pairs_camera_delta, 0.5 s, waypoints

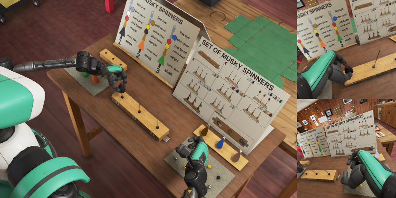R 128 157 1170, -47 -19 86, 81 -46 35, 11, tips 18 28 106, 18 65 107, 6 43 74, -10 40 66, -22 39 60. L -118 -52 1389, 26 76 60, -67 59 -46, 11, tips 15 -30 124, 15 -66 125, 7 -45 63, -10 -43 56, -22 -42 51. Base. Camera 1181, 1 -60 -80

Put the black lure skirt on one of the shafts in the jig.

R: position x=+0 y=+0 z=+0 grip=-1 thumb thumb_x=+0 thumb_y=+0 thumb_z=+0 index index_x=+0 index_y=-1 index_z=+0 middle middle_x=+0 middle_y=+0 middle_z=+0 ring ring_x=+0 ring_y=+0 ring_z=+1 little little_x=+1 little_y=+0 little_z=+1 | L: position x=+0 y=+26 z=+33 rotation rx=+0.0 ry=-0.4 rz=-0.4 grip=-11 thumb thumb_x=+0 thumb_y=-2 thumb_z=+0 index index_x=+0 index_y=+2 index_z=+0 middle middle_x=+0 middle_y=+1 middle_z=+0 ring ring_x=+0 ring_y=+1 ring_z=+0 little little_x=+0 little_y=+0 little_z=+0 | base forward=+0 left=+0 turn_left=+0.0
